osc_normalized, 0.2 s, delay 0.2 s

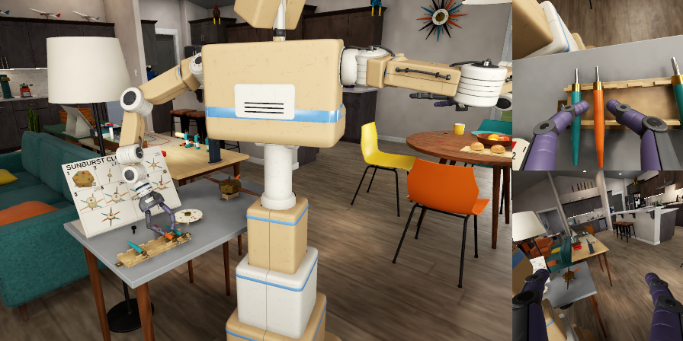R 233 -452 494, 54 83 -14, 79 -56 -27, 126, tips 0 -74 146, 0 74 147. L -175 371 53, -3 -52 -85, -92 34 -18, 23, tips 0 20 146, 0 -19 147. Base. Camera -1069 -385 637, 87 38 -31, 40 -92 -2

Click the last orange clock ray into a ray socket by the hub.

[0.000, 0.000, 0.000, 0.000, 0.000, 0.000, -1.00, 0.000, 0.000, 0.000, 0.000, 0.000, 0.000, 0.005, 0.000, -0.036, 0.000, 0.000, 0.000, 0.64, 0.000, 0.000, 0.000, 0.000, 0.000, 0.000, 0.000, 0.000, 0.000]
